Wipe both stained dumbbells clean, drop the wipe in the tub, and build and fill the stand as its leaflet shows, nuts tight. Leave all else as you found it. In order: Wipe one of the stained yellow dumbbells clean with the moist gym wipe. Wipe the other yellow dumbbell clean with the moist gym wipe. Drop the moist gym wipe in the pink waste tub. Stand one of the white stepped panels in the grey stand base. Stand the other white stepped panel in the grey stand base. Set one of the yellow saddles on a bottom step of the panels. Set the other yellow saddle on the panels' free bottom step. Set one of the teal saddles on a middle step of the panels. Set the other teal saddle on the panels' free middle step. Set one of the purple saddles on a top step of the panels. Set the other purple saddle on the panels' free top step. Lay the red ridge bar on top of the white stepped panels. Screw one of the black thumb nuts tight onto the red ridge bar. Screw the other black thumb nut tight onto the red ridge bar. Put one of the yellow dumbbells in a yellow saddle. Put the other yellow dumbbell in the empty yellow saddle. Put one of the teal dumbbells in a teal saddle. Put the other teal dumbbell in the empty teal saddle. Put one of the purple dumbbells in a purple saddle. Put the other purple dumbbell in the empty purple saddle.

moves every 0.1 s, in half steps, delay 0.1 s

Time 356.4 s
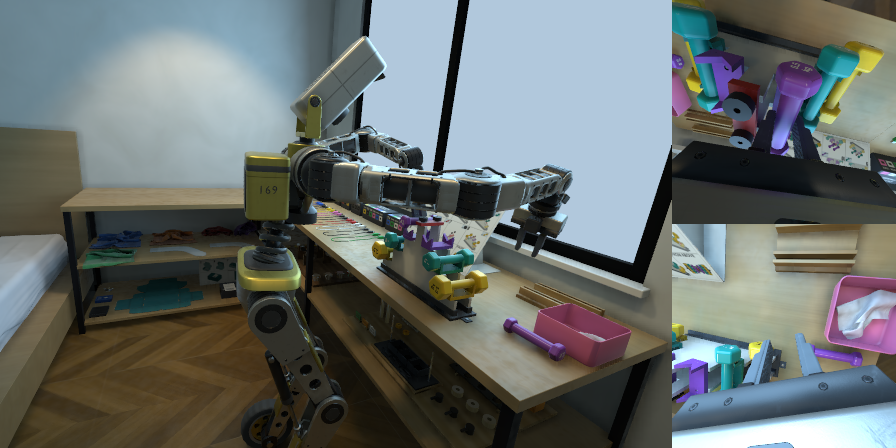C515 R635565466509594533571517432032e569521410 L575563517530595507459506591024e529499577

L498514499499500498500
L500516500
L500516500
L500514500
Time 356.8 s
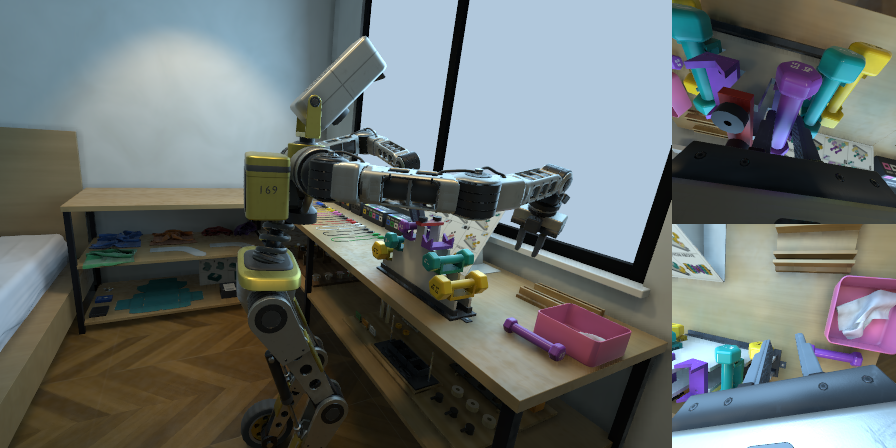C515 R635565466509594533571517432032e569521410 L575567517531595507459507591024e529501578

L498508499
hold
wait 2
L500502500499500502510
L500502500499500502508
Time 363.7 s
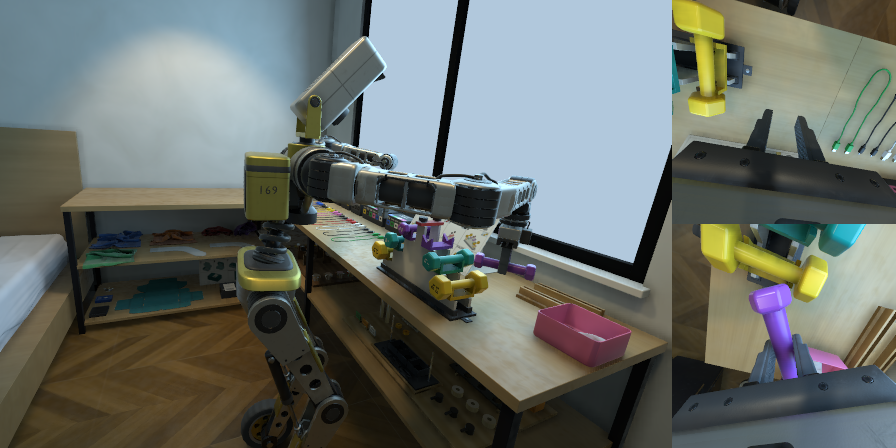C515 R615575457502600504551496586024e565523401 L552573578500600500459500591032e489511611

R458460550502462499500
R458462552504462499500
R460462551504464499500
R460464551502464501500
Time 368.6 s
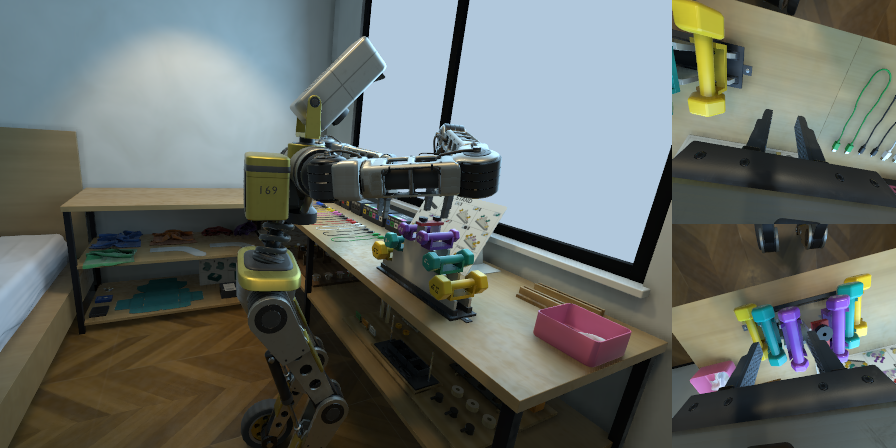C515 R574547484498600505458494591063e569510412 L552573578500600500459500591032e489512611

R472496469492500498500
R486498483
hold
hold
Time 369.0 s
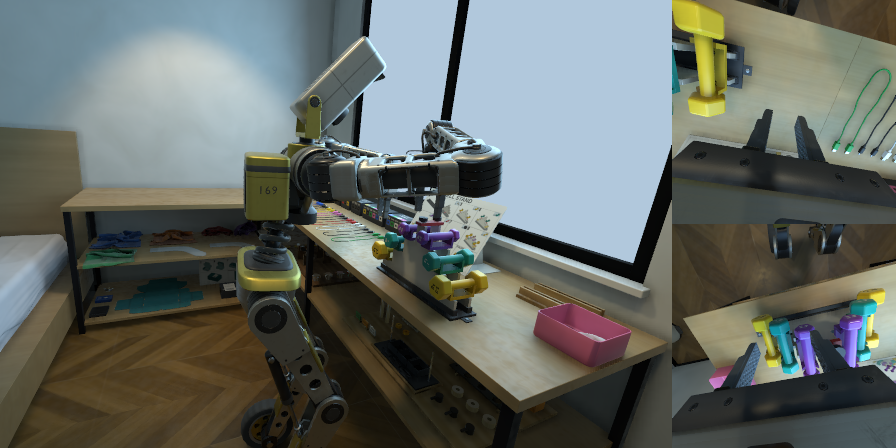C515 R567546477500600500458500591070e567509407 L552573578500600500459500591032e489512611

hold
hold
hold
hold
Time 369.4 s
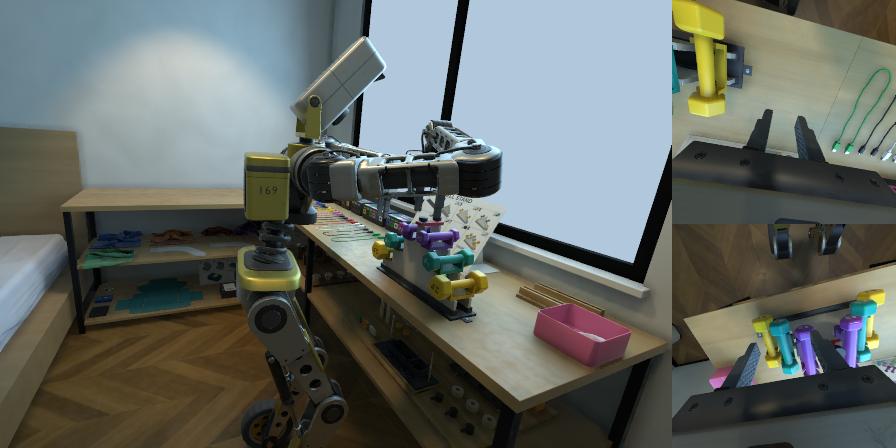C515 R567546477500600500458500591070e567509407 L552573578500600500459500591032e489512611

hold
hold
hold
hold
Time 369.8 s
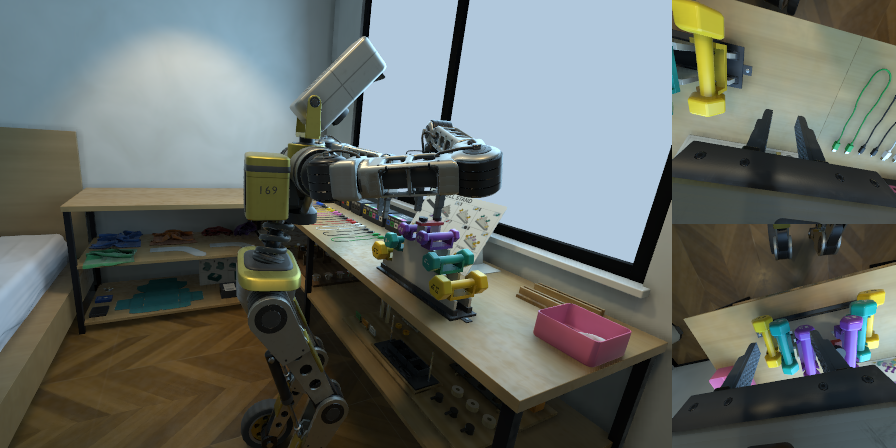C515 R567546477500600500458500591070e567509407 L552573578500600500459500591032e489512611

hold
hold
hold
hold
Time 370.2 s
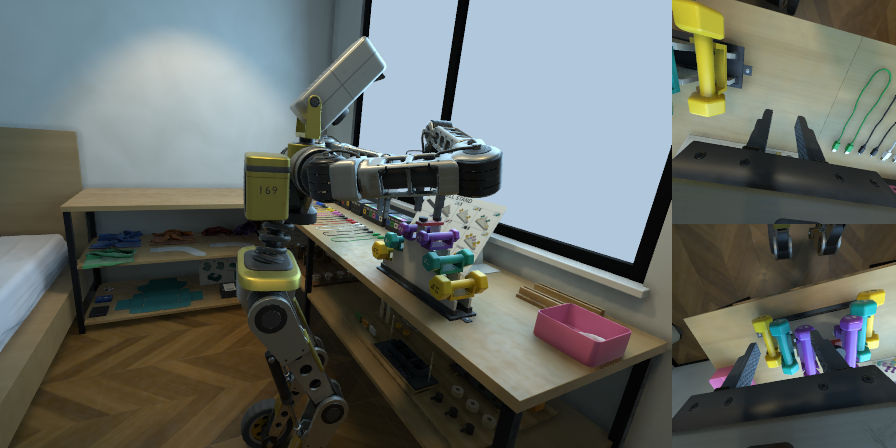C515 R567546477500600500458500591070e567509407 L552573578500600500459500591032e489512611

done
